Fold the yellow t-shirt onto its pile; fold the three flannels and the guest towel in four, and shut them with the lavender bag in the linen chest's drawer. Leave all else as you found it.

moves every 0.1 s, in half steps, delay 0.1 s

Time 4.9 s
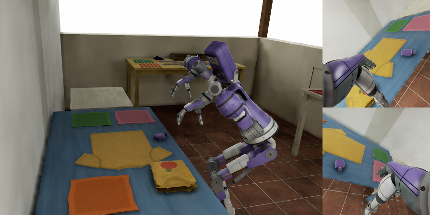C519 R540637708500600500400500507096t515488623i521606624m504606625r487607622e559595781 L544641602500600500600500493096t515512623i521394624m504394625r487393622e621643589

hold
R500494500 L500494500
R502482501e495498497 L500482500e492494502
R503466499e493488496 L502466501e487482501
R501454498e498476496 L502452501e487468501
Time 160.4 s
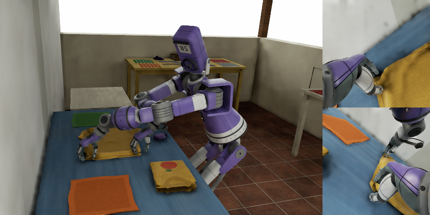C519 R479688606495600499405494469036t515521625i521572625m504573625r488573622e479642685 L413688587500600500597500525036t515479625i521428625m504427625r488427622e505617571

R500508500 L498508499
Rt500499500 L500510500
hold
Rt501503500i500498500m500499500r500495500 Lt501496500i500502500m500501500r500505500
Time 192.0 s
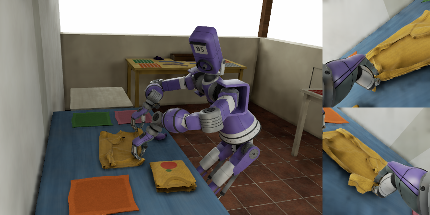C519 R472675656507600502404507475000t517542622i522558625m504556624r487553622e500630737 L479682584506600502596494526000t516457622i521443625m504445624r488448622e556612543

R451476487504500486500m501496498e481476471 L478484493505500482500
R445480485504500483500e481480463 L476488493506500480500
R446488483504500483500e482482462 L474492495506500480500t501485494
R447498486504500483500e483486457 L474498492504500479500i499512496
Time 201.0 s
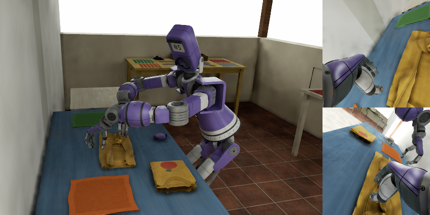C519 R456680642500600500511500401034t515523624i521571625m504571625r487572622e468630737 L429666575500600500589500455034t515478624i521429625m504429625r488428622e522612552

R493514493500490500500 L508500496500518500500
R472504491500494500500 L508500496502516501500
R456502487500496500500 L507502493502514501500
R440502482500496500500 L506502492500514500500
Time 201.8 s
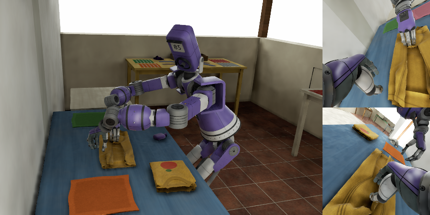C519 R438683636500600499521499402034t515523624i521571625m504571625r487572622e465632722 L431667573499600501577501436034t515478624i521429625m504429625r488428622e522615553

R454500486 L506504494500512500500
R469498489502500501500 L506504494500514500500e493498503
R491496489 L508502496502514501500
R511488476 L509504494502514501500
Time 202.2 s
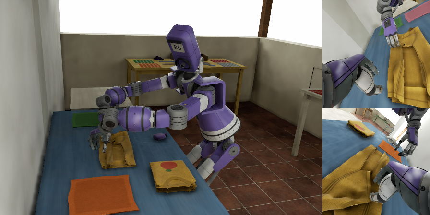C519 R430683633500600500522500402034t515523624i521571625m504571625r487572622e464630715 L433668572499600501570502429034t515478624i521428625m504429625r488428622e521615553

R525480462 L509504494500516500500
R539472444 L508506496500516500500
R547466433 L509506497502516501500
R554462423e497478455 L511508495502516501500
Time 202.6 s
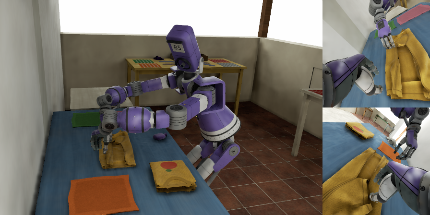C519 R436678624500600500522500402034t515523624i521571625m504571625r487572622e463628710 L435669571499600502562503421034t515478624i521428625m504429625r488428622e520617554

R556464419e499478447 L509508494500516500500
R556470419e503480445 L509508494500514500500
R555478424e506486444 L509510494500514500500
R553486427e509490443 L508512496502516501500
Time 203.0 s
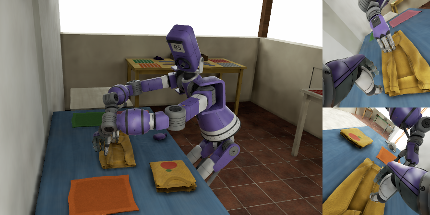C519 R448671607500600500522500402034t515523624i521571625m504571625r487572622e463624698 L437670569498600503552503415034t515478624i521428625m504429625r488428622e519618555

R548498431e513496444 L508512496502516501500
R546506434e516500443 L508516496500516500500
R544514438e519506446 L508520496500514500500
R545524436e523510443 L508524498500514500500
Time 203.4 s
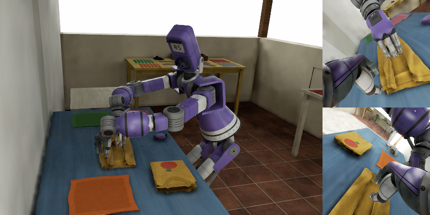C519 R456671594500600501522501402034t515523624i521571625m504571625r487572622e466624689 L438673569498600504543504410034t515478624i521428625m504429625r488428622e518619556

R541530438e528512444 L508526496502514501500
R540532443e530514448 L505526496502514501500
R536532449e529514452 L505524496500512500500
R528528461e525512462 L506520499500510500500
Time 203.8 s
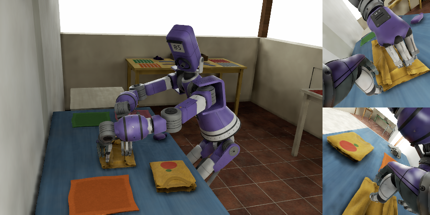C519 R467677580500600501522500402034t515523624i521571625m504571625r487572622e473627674 L440679568498600505533505406034t515478624i521428625m504429625r488428622e514622559

R519520472e519508474 L504514498500506500500
R511512483
hold
hold
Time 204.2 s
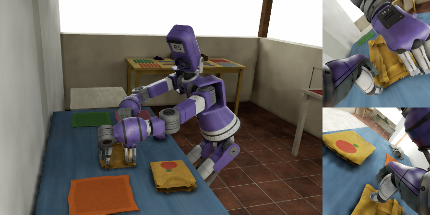C519 R470681575500600500522500402034t515523624i521571625m504571625r487572622e476628670 L440681568498600505529505404034t515478624i521428625m504429625r488428622e514623560

L500500500
L500502500
R499508502 L500508500
R499516502 L502516501
R499520502499498502500 L503520499
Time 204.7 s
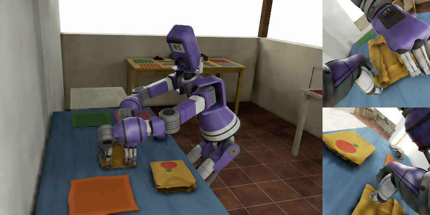C519 R470682575500600500522500402034t515523624i521571625m504571625r487572622e476629670 L440682568498600505529505404034t515478624i521428625m504429625r488428622e514624560

R500518500 L503520499
R500512500 L501512498
L500504500
hold
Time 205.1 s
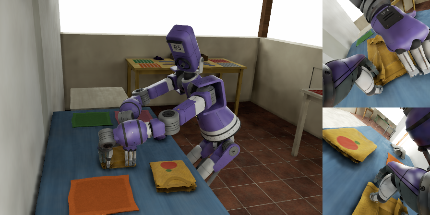C519 R470685575499600500523500403034t515523624i521571625m504571625r487572622e476630670 L441685567498600505529505405034t515478624i521429625m504429625r488428622e514625561

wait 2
R500502500 L500502500
R499504502 L500504500
R500506500 L500506500
R500508500 L500508500
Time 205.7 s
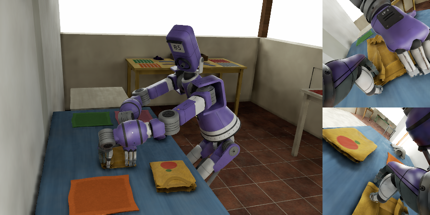C519 R470686575499600500523500403034t515523624i521571625m504571625r487572622e476631670 L441686568498600505529505405034t515478624i521429625m504429625r488428622e513626561

R500508500 L500508500501502498500
R500508500 L499508502
R500508500 L499508502500500500500
R500508500 L500508500
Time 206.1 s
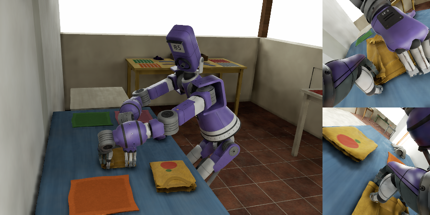C519 R470687575499600500523500403034t515522624i521571625m504571625r487572622e477631670 L441687568499600506528506404034t515478624i521429625m504429625r488428622e512626562

R500510500 L501508498
Rt501500500
L501508498i500499501
hold
Rt501502500i500498500m500498500r500497500 Lt500499501i500501501m500501501r500501500
R499506502498500499500t501505500i500497500r500494500 L500510500t501492499i500503500m500502500r500505500
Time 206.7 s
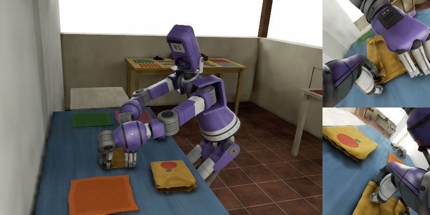C519 R470688575499600500523500403034t514522624i521571625m504571625r487572622e477631669 L441688568498600506529506404033t515478624i521430625m504429625r488428622e513627562

Rt501501500i500498500r500498500 Lt502483496i500508498m500505499r500506500
R501508503t501502500i500499500r500496500 L499508502t502476493i500513497m500508498r500506500
R501508503t501509498i500495499m500497499r500496500 Lr500504500
Rt501504500i500497500m500496500r500498500 L500508500i500509498m500505499r500503500
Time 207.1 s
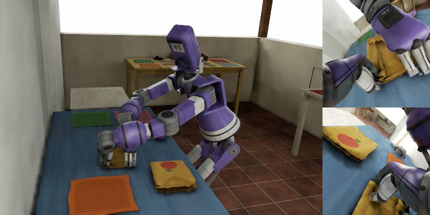C519 R470688575499600499523500403030t514524624i521568625m504569625r487567622e476632670 L441688569498600506529506404007t516459620i521437624m504436624r488435622e512627562

R499508502i500496500m500495500r500498500 Lt501494498i499508498m500504499r500504500
R499506502t500501501 L500508500t501493498
R499508504t500502501i500496500m500496500r500497500 Li500508498m500503500r500503500
Rt500503501 L498508499t501492497i500509498m500503500r500503500
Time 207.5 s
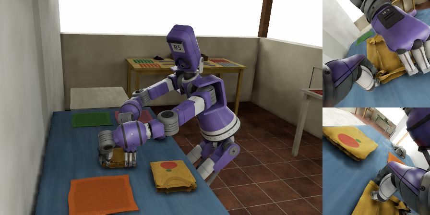C519 R470688576499600499523500403021t514528624i521564625m504564625r487564622e476632671 L441688569498600506529506404002t516457620i520439624m504439623r487439622e513627562

R498508503t501504500i500496500m500496500r500496500 L498508499t501491497
R498510503t501504500 L499510502i499510497m500504499r500502500
R498510503t501508498i500496499m500498499r500494500 Lt501490496r500502500
R498508503t502516495i500491497m500496498r500495500 L499508502t501489496i500510497m501504499r500502500
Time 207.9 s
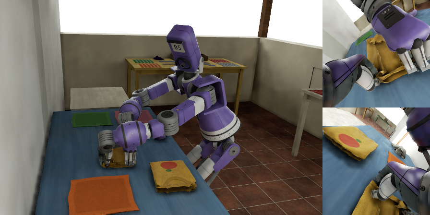C519 R470687576499600499523500403014t514531624i521560625m504560625r487560622e476632671 L440688570498600506529506404001t516457621i521441624m504441624r487441622e512627562

R498508503t503522492i499488496m500494498r500496500
L499508502t501488496
R499506502r500499500 Li499510497m500504499r500501500
R498508503t502514495i500491497m500495499r500498500 L501508503t501487495r500502500
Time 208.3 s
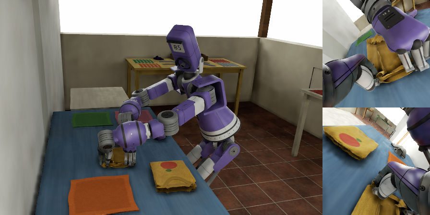C519 R469688577499600499523499403001t515541622i521556624m504558624r487556622e475632672 L440688570498600506529506404001t516458621i521442624m505442624r487443622e512627562

Ri500490496m500495498 L499508504
Rt502514495r500498500 Lt501486494i499511496m500505498
Rt502515494i499489496m500494498r500498500
R501508503
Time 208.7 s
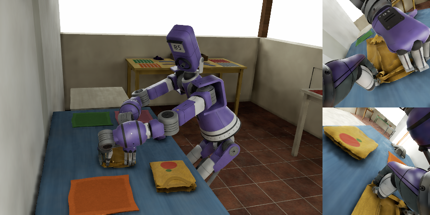C519 R469688577499600499523499403000t515542622i521556624m504557624r487554622e475632672 L440688570498600505529506404001t516458622i521442624m504442624r487445622e513627562

Ri499488496 Lr500501500
Rr500499500
Rm501494498
Rt502516494r500499500
Ri499488495
R498508503i499487495m500494497r501499499 L499506502
R497496505501500498500m500493497r501498499 L498494503498500499500
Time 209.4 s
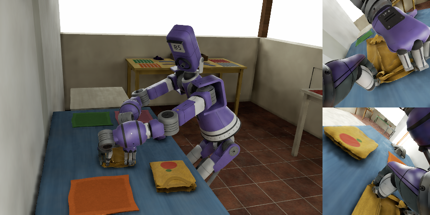C519 R469688577499600499523499403000t515542622i520556625m504557625r487552622e475632673 L440688570498600506529506404001t516458622i520442624m504443624r487445622e513627562

R496480509 L497480508
R496464517497500498500t503517493r500499500 L496464514498500499500
R496452521 L497452519497500501500
R493446524495502497500i500486495 L495446526496500499500t502486494i500512496
